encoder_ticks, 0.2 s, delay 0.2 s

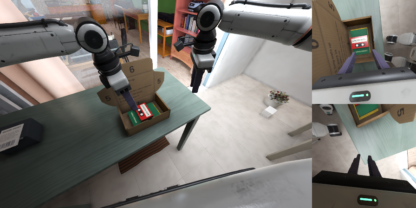R joints 109 46 -100 96 99 -97 -28, 480 -268 987, 0 -11 -99, 97 -24 3, 30. L joints 104 24 -95 96 103 -78 -1, 463 24 970, 6 -18 -98, -96 -30 -1, 65. Torso joints 332. Base. Head -12 49. Camera 147 -16 1299, 65 -14 -75, -21 -98 0
3290,2575,905,3141,3173,944,1732,30,3231,2322,961,3144,3215,1163,2033,65,332,0,0,2048,1912,2601

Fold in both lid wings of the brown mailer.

3302,2369,929,2984,3184,899,1619,30,3321,2295,944,3018,3291,944,1932,30,332,0,0,2048,1910,2601
